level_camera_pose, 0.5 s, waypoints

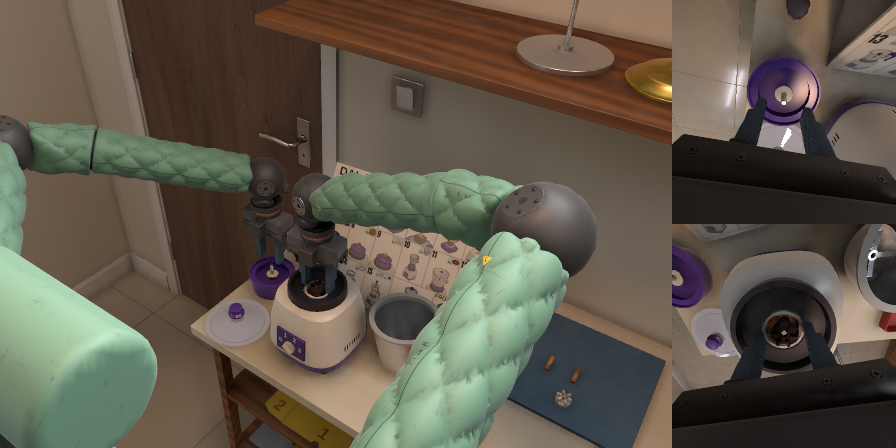R -37 866 936, 0 100 0, 87 0 -50, 46. L -151 939 1110, 0 100 0, 81 0 -59, 42. Base. Camera 1039, 0 61 79, 100 0 0
R491716484500600500587500450046 L462735528500600500581500441042 B500500500

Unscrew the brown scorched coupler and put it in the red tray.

R491716484500600500496500400046
